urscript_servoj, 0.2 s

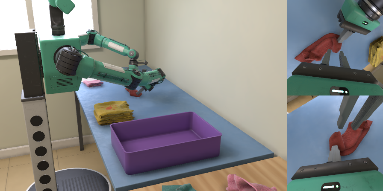R joints 65 -13 -72 33 103 -92 -104, 568 192 25, -61 40 -69, 55 83 0, 0. L joints 89 55 -106 99 111 -63 5, 558 253 84, -13 -40 -91, -47 -78 41, 29. Torso joints 636. Base. Camera -57 -1732 740, 31 89 -34, 94 -33 -2
servoj([1.1289, -0.2339, -1.2652, 0.5733, 1.7929, -1.6112, -1.8186]) # right
rq_move(255) # right
servoj([1.5508, 0.9633, -1.8574, 1.7266, 1.9423, -1.1066, 0.0867]) # left
rq_move(187) # left
set_torso([0.636])
set_base([0.000, 0.000, 0.0000])

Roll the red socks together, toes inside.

servoj([1.1264, -0.2376, -1.2668, 0.5636, 1.7911, -1.6090, -1.8262]) # right
rq_move(254) # right
servoj([1.6131, 0.9416, -1.9264, 1.8406, 1.7414, -1.0655, 0.2759]) # left
rq_move(173) # left
set_torso([0.640])
